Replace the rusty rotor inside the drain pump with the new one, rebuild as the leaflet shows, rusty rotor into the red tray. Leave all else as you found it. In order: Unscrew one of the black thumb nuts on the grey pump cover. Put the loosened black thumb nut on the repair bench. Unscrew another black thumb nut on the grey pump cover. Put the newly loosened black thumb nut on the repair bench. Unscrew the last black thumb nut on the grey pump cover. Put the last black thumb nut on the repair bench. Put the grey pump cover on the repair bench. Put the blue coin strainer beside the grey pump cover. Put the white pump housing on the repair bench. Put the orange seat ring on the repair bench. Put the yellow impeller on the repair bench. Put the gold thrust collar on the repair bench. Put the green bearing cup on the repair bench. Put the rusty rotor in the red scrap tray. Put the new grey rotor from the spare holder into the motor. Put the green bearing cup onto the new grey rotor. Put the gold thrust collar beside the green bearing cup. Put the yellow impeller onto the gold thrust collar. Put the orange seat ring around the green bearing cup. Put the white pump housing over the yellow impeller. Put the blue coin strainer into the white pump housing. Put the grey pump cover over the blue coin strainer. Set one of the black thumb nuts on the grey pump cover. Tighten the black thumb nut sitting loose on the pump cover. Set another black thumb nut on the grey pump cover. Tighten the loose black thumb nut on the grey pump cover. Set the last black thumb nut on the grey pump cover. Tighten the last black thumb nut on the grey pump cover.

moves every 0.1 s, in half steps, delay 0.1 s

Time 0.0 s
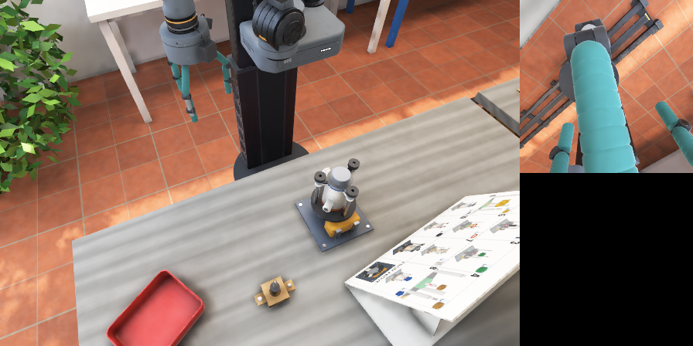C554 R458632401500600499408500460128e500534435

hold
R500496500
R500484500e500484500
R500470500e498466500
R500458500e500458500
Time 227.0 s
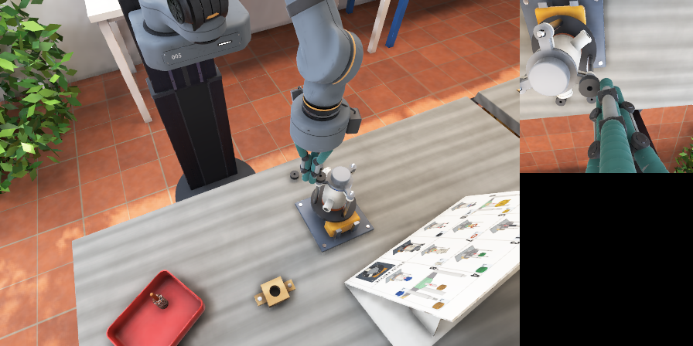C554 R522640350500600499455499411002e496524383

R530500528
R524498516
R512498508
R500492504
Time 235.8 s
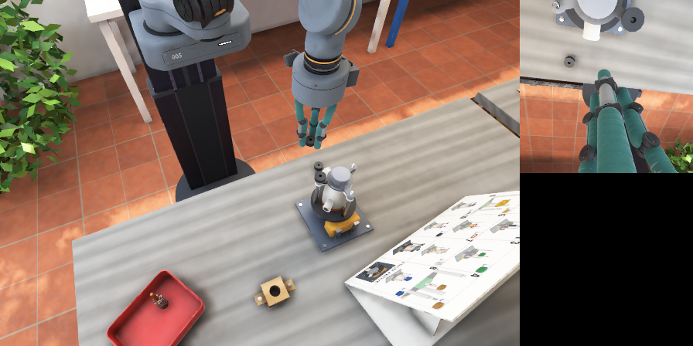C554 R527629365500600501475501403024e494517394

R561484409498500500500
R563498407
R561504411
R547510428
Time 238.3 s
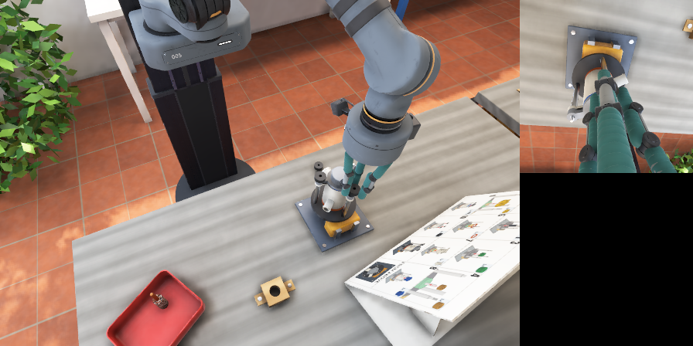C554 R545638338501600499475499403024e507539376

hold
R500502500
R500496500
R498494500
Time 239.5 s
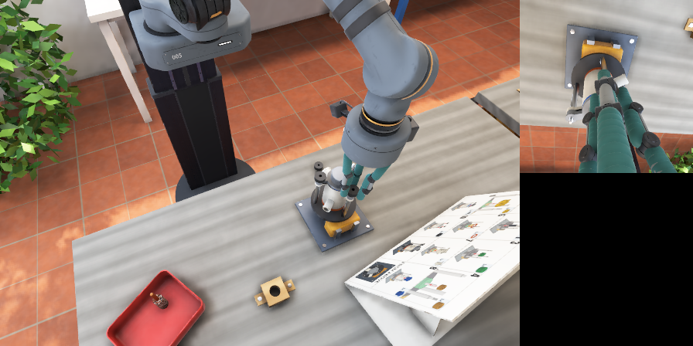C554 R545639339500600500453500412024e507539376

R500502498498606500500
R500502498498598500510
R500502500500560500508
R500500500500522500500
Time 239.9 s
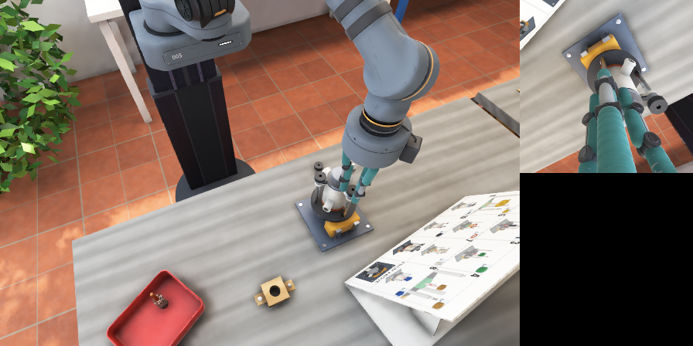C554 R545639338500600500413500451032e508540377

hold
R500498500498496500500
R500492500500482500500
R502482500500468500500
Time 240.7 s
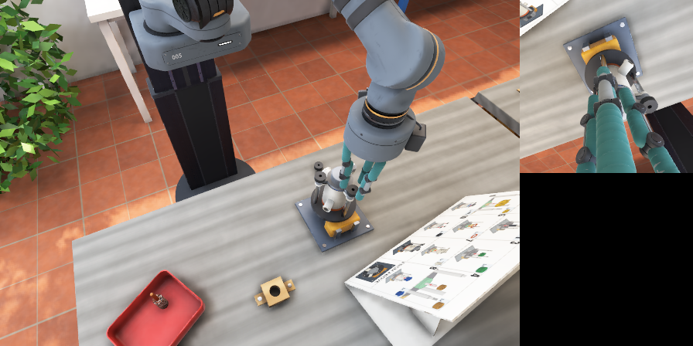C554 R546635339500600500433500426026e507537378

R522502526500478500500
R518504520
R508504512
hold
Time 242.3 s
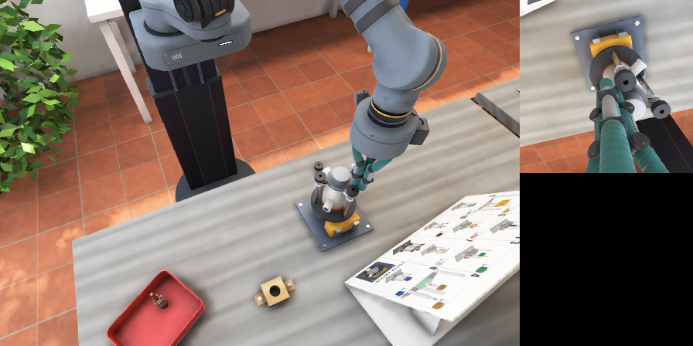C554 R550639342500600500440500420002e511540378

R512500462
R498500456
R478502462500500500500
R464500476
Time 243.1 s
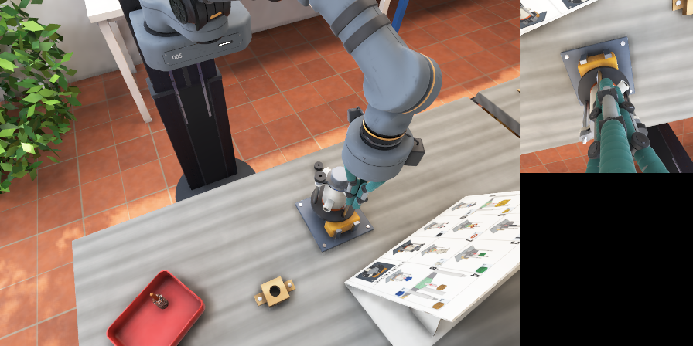C554 R542639332501600499440500420002e505541373

R478500538
R494498540e504476526
R494500516
R494500482
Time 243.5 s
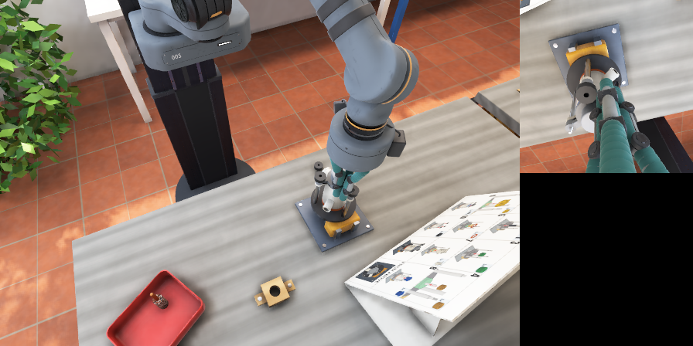C554 R539639337500600500441500420002e504537376

R514502454
R544502450
R572502483
R582500525
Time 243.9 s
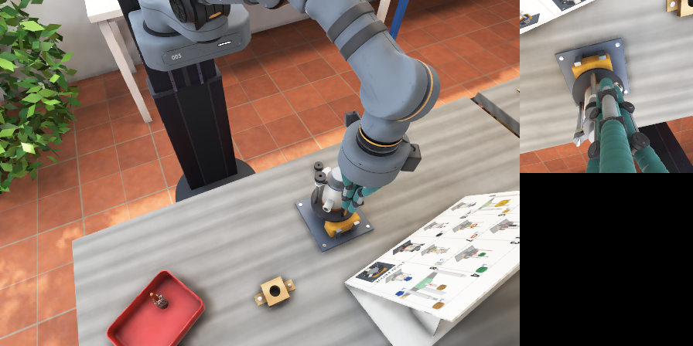C554 R546640330500600501440501420002e509548371

R557498560
R517498572
R480498550
R466498518
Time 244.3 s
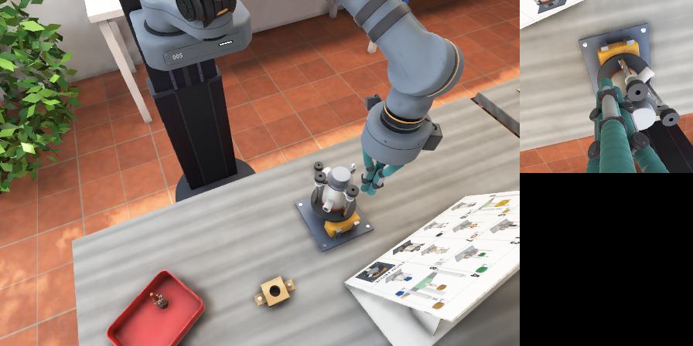C554 R552639342500600499441499419002e512542379

R486500492
R512502476
R512502462
R498502458
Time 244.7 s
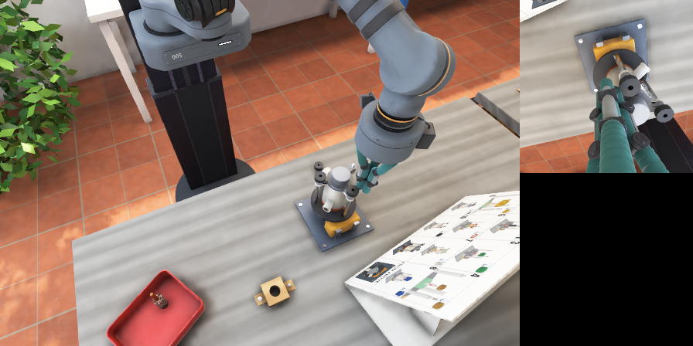C554 R552639339500600501441500419002e512544377

R478500464
R462500472
R454500482
R456500492
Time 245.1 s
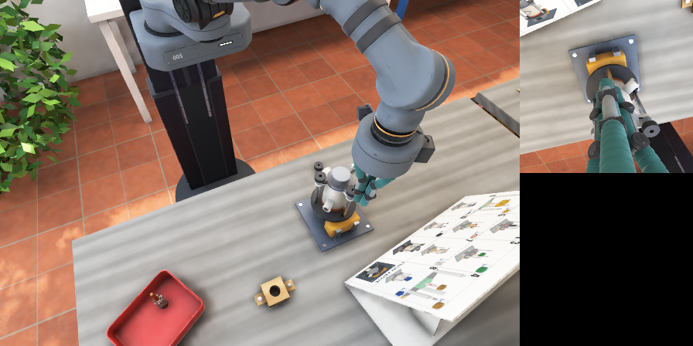C554 R546639332502600499441500420002e508544373

R460500506
R464500522
R478500538
R492500540
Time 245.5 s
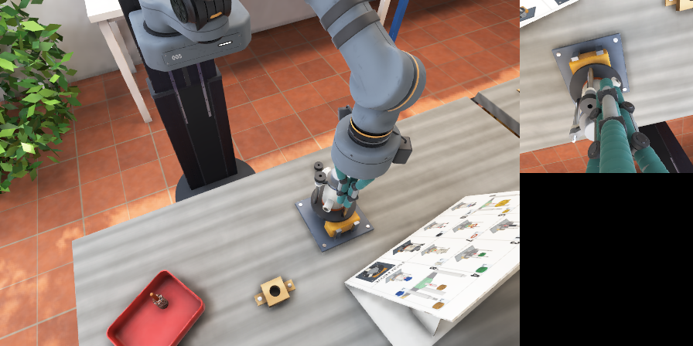C554 R539640335500600499440500420002e504538375

R494500514
R494502480
R514502454
R544502450
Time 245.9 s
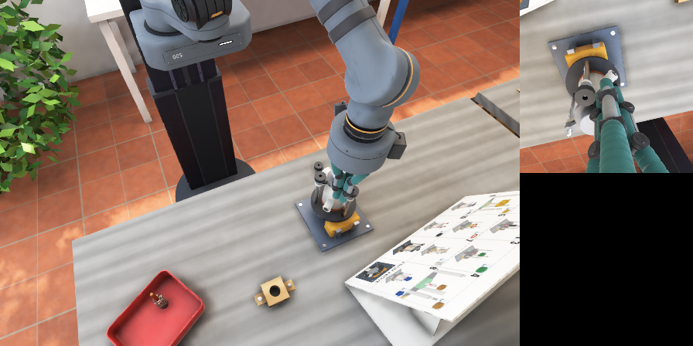C554 R539639332500600500441500420002e504541372

R572502483
R582500523
R557498560
R519500572
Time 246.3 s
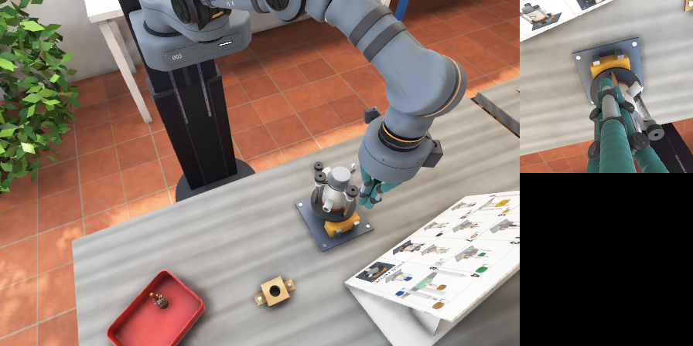C554 R554640336499600500441500419002e513548375

R498498546
R496498514
hold
hold
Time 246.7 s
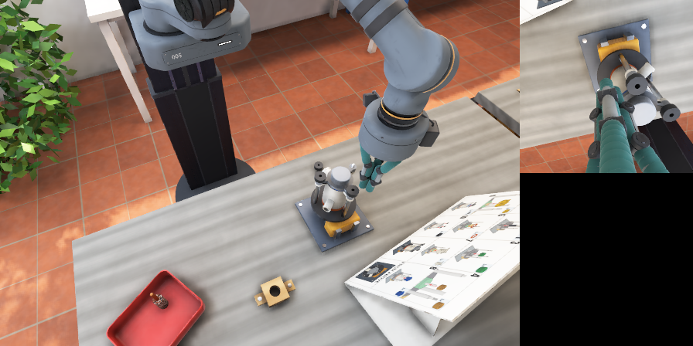C554 R553640342500600500441500420002e513543378

R482500506
R468498506
R486498492
R510500478
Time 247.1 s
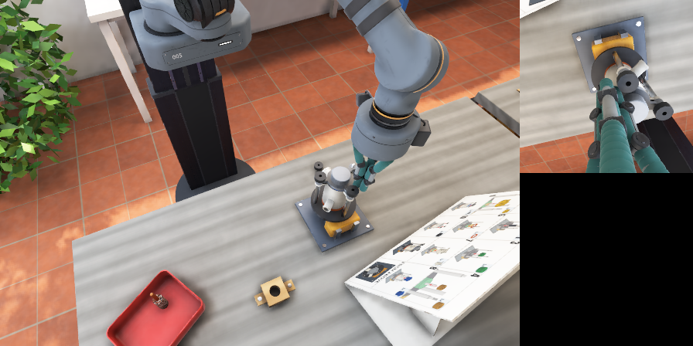C554 R550640343500600501441501420002e511541378

R512502462
R498502456
R478500462
R462500472
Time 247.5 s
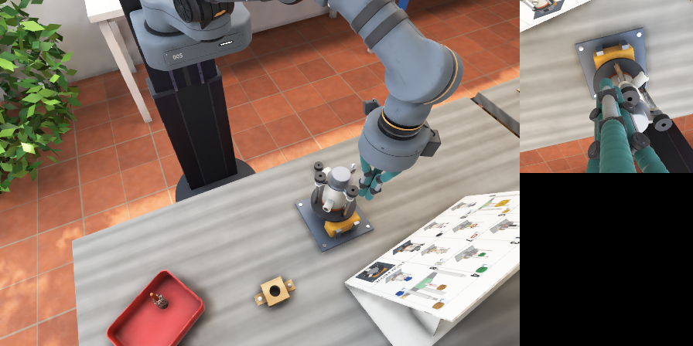C554 R551640335500600500441500419002e511546374

R454500482
R456500492
R460500506
R464500524
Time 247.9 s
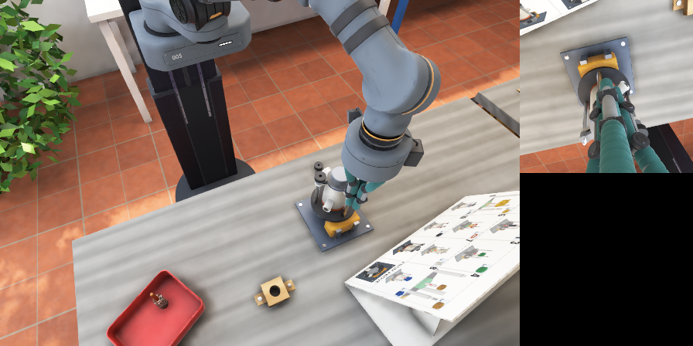C554 R542640332501600498440499420002e505541373

R478498538
R494498540
R496500514
R494500482
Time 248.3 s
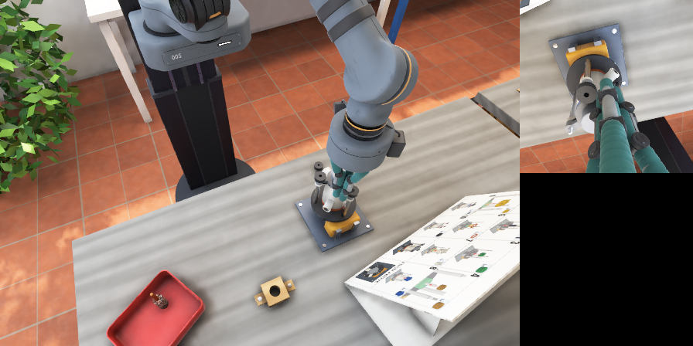C554 R539640337500600500441500420002e504537375

R514502454
R544502448
R572502483
R582502525
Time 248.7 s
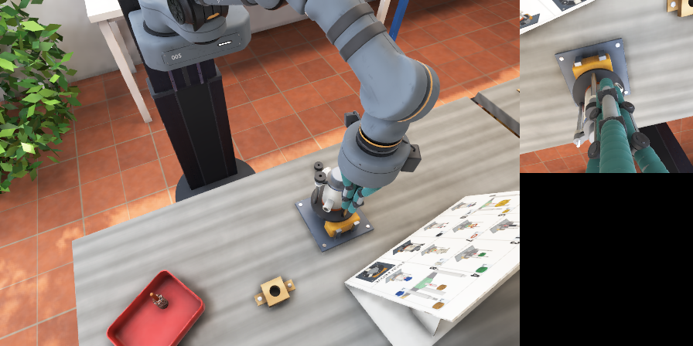C554 R546640330500600502440501420002e508548370

R557500560
R515498570
R480496548
R466498520
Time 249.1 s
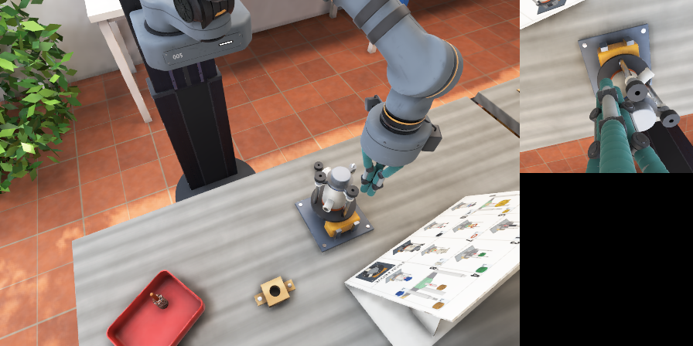C554 R552640342500600499441499419002e512542378

R486500494
R512502478
R512502462
R496502458
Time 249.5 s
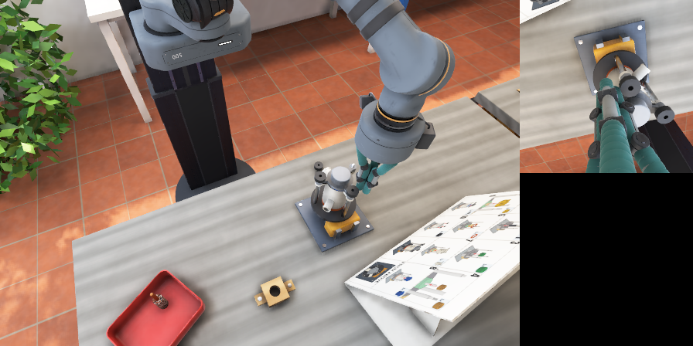C554 R552640339500600501441500420002e512545376

R478502464
R462500472
R454500484
R458500492
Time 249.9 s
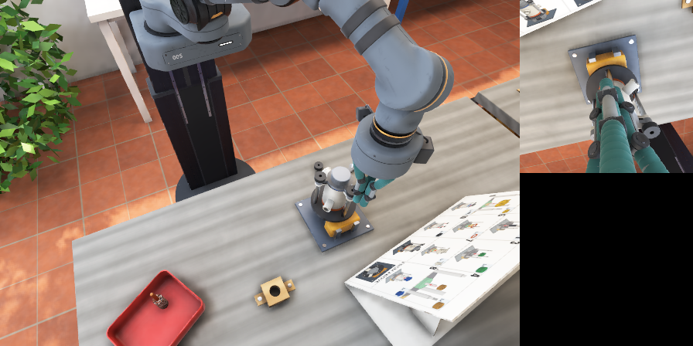C554 R547640333501600500441500419002e508544373

R460500504
R462500522
R478498538
R494498540
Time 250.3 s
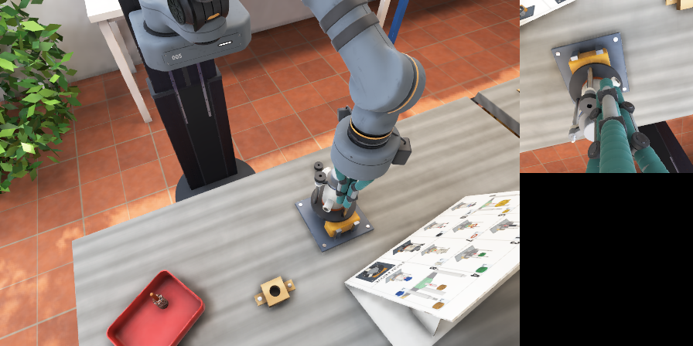C554 R539640336500600500440500420002e504538374

R494500514
R494500480
R514500452
R544502450
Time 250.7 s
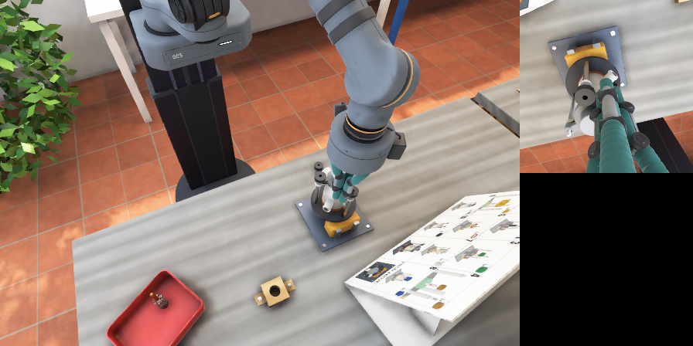C554 R539640332500600500441500420002e504541372

R572502483
R582502519
R556500524
R518500510
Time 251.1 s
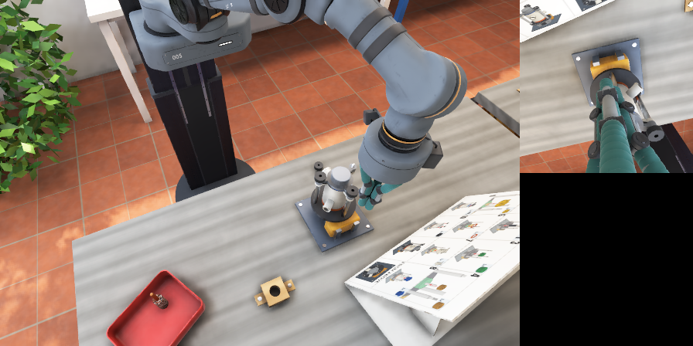C554 R554640333499600500441500419002e512552372

hold
hold
hold
hold
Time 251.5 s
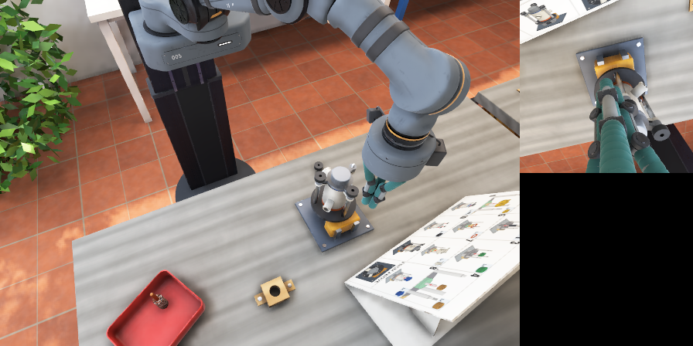C554 R553640333500600500441500420002e512551372

R502498502
R502498502
hold
hold
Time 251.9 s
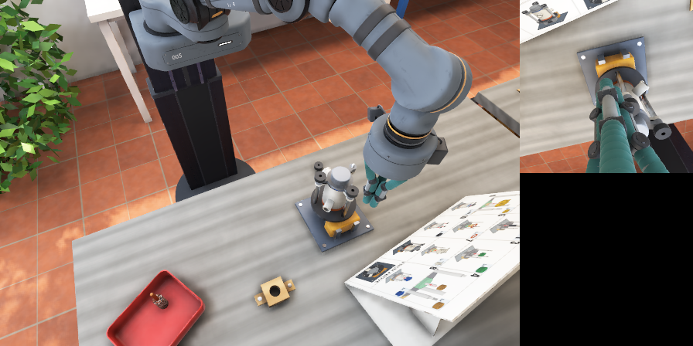C554 R554640333500600500441500419002e512551373

R500500534
R497500564
R480498556
R468498524
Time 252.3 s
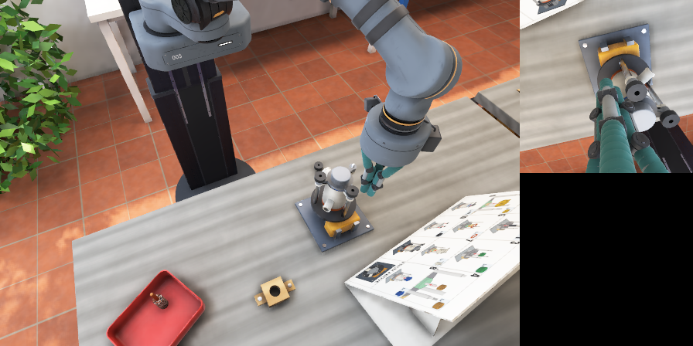C554 R552640343500600499441500419002e511542378

R486500492
R510502474
R512502464
R498502460
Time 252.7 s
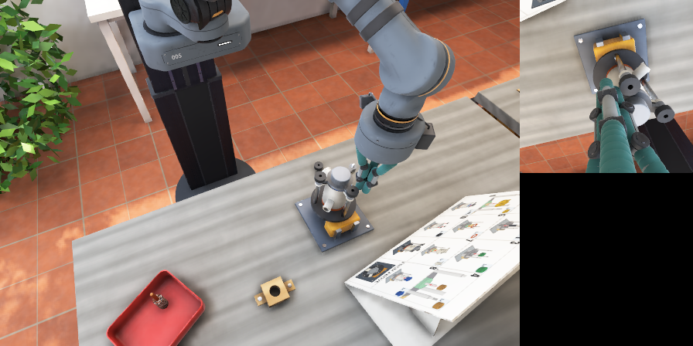C554 R552640339500600501441500419002e511544376

R478502464
R464500472
R452500480
R452500492
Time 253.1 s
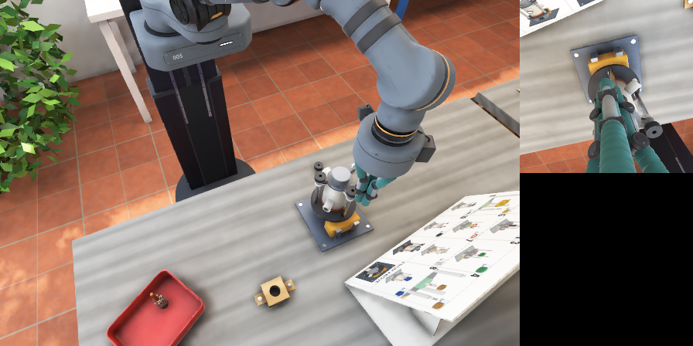C554 R547640333501600500441500419002e508544373

R460498506
R464502520
R470500522
R478500518
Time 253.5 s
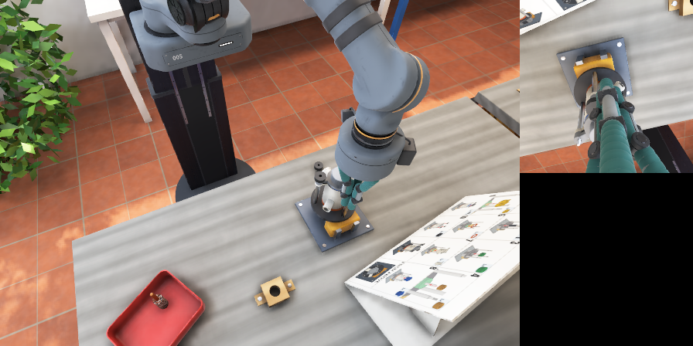C554 R542640332501600498440499420002e504539373

R482490516
R486480518504496504500
R494474520504484500500
R512478514500474500518
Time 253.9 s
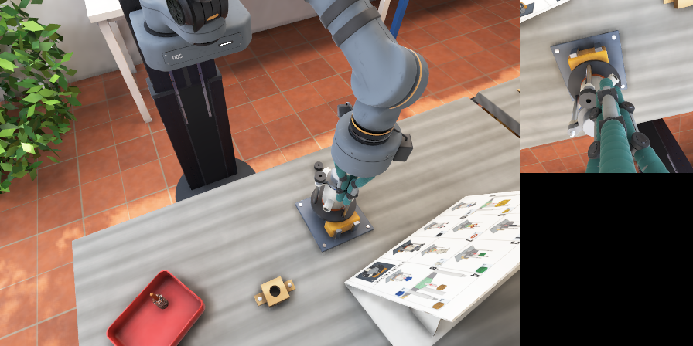C554 R539636334501600500444500417002e503538373

R528492520500468502500
R536502526500466502500
R522502520500466500500
R506502508500470500514
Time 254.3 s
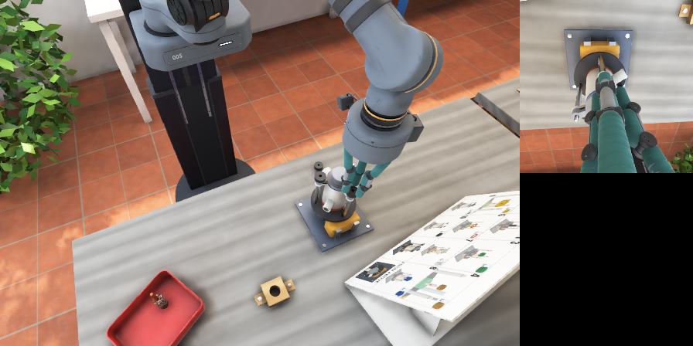C554 R545635339500600500470500405021e506538376

R498502498500482500500
hold
hold
R500500502
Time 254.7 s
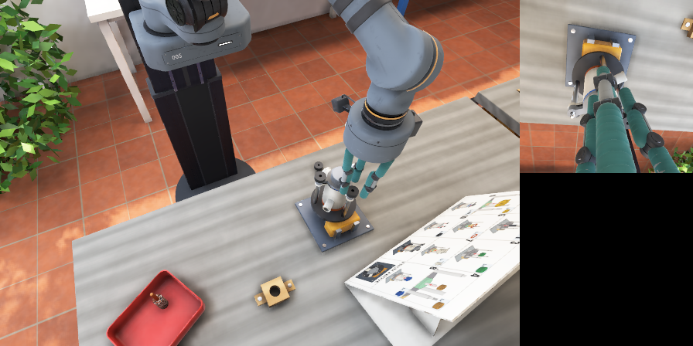C554 R545636339500600500475500403032e506538376

R500508502
R500518500
R500518500
R500512500
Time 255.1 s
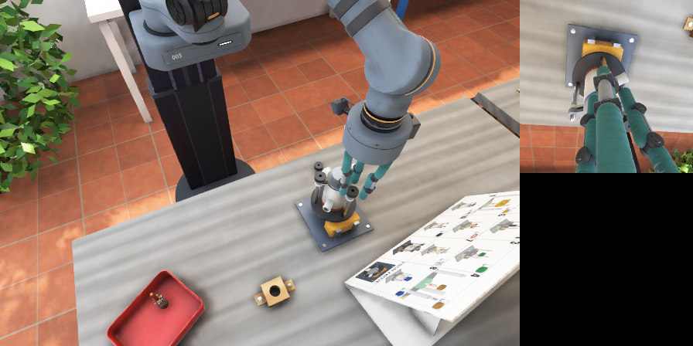C554 R545639339500600500475500403032e507539376

R500506500
hold
hold
R500500500500500500486
hold
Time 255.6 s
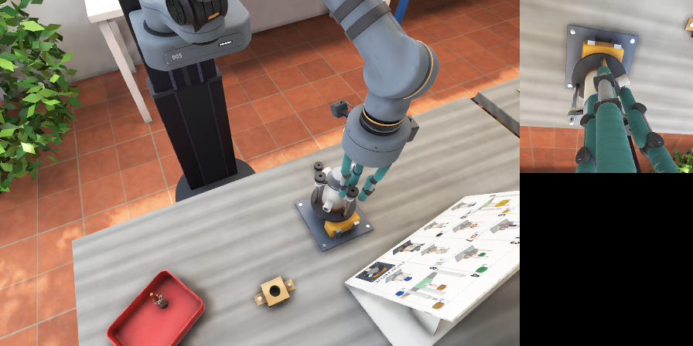C554 R545639339500600500475500403032e507539376

R500500500
hold
hold
hold
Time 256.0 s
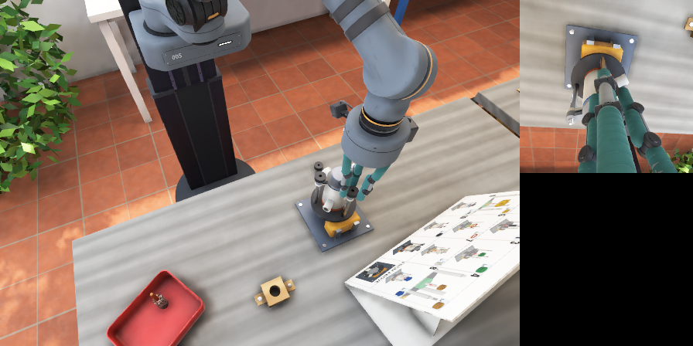C554 R545640339500600500474500403026e507540375

hold
hold
hold
hold
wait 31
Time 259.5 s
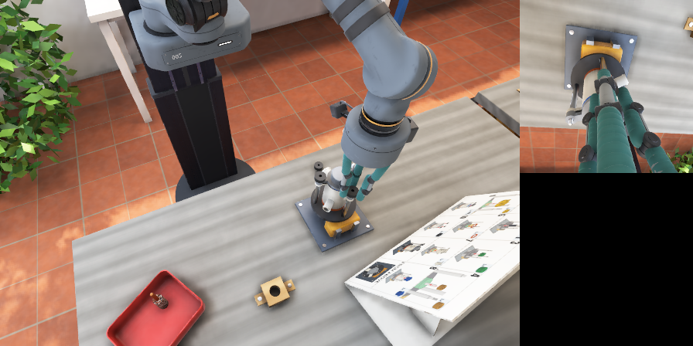C554 R545640339500600499474499403025e507540375

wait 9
R504500502502506500500e506502504
R504500502500544500500
R504500502500586500504
R504500504500604498500
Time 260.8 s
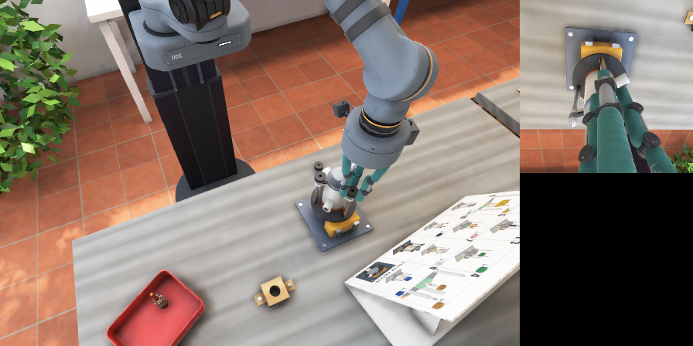C554 R545640338499600500454500411024e508540376

R504500504500602498500
R504500504500566498500
R504500502500528500500
hold
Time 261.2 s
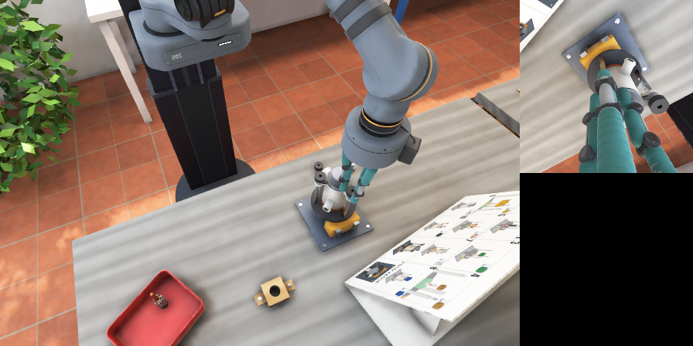C554 R545640339500600500414500450024e508540377

hold
hold
hold
R502500504500502500510
R502500504500502500509
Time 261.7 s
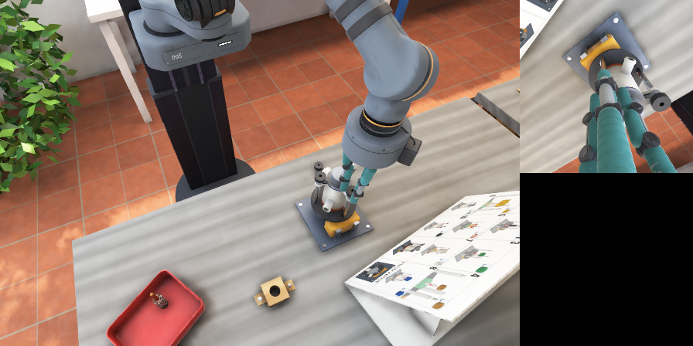C554 R545640339500600500413500451024e509540377

hold
R500500500
hold
hold
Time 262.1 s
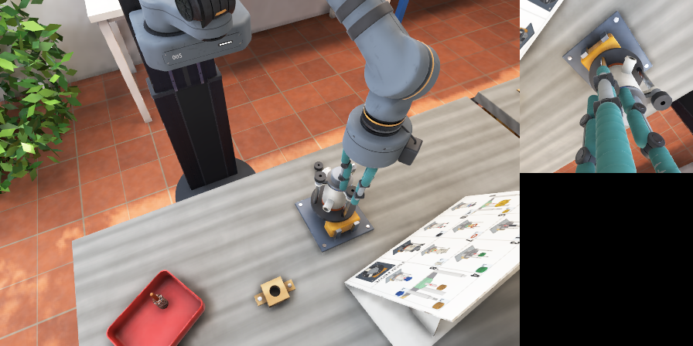C554 R545640339500600500412499452033e509540377

R498488504500498500500
R498464510500492500500
R494456536502484500500
R489470572502474500500
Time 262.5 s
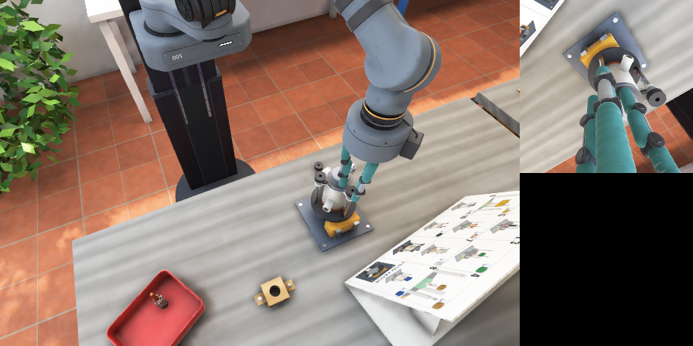C554 R545634342500600500416500446033e507535380

R485490590500468500500
R483498596502468500500
R483500596502468502500
R481500596502466502500
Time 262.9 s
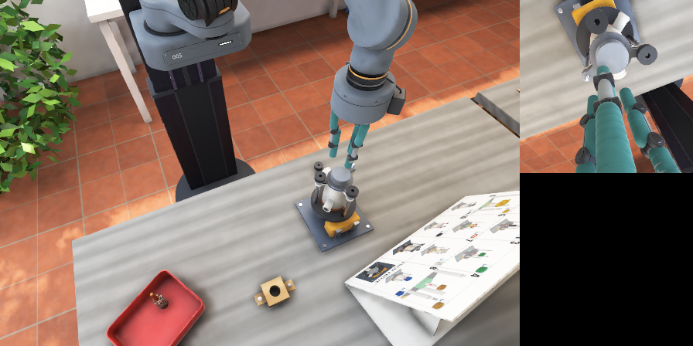C554 R540633365501600499434500425033e504523393

R481500598502466502500
R483502596502466502500
R487522578502470502500
R490550548502476502500
